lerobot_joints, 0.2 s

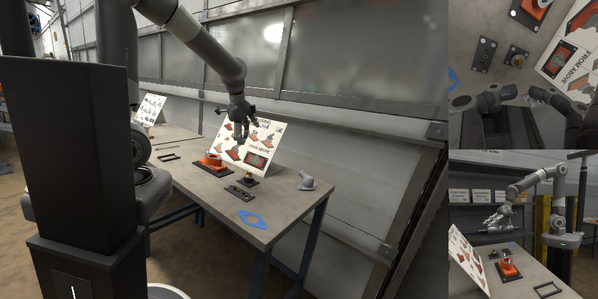R joints 53 -6 11 125 -10 47 -47, 405 -300 211, 26 -22 -94, 95 -12 29, 16, tips 0 -21 158, 30 125 157, 0 19 160, -30 122 159. Torso joints 716. Base. Camera -424 -381 435, 93 19 -31, 22 -97 8
{"j1.pos": 53.0, "j2.pos": -5.9, "j3.pos": 11.3, "j4.pos": 125.3, "j5.pos": -10.2, "j6.pos": 47.2, "j7.pos": -46.7, "grip.pos": 11, "thumb_x.pos": 0.0, "thumb_y.pos": -21.0, "thumb_z.pos": 158.1, "index_x.pos": 30.3, "index_y.pos": 124.7, "index_z.pos": 157.0, "middle_x.pos": 0.0, "middle_y.pos": 18.8, "middle_z.pos": 160.0, "ring_x.pos": -30.3, "ring_y.pos": 122.2, "ring_z.pos": 159.2, "t1.pos": 716.3, "forward.pos": 0.0, "left.pos": 0.0, "turn_left.pos": 0.0}

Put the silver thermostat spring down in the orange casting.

{"j1.pos": 53.0, "j2.pos": -6.0, "j3.pos": 11.3, "j4.pos": 125.3, "j5.pos": -10.2, "j6.pos": 47.2, "j7.pos": -46.7, "grip.pos": 11, "thumb_x.pos": 0.0, "thumb_y.pos": -20.9, "thumb_z.pos": 158.2, "index_x.pos": 30.3, "index_y.pos": 124.8, "index_z.pos": 157.3, "middle_x.pos": 0.0, "middle_y.pos": 18.5, "middle_z.pos": 160.6, "ring_x.pos": -30.3, "ring_y.pos": 125.9, "ring_z.pos": 155.5, "t1.pos": 716.3, "forward.pos": 10.6, "left.pos": -0.1, "turn_left.pos": -1.5}
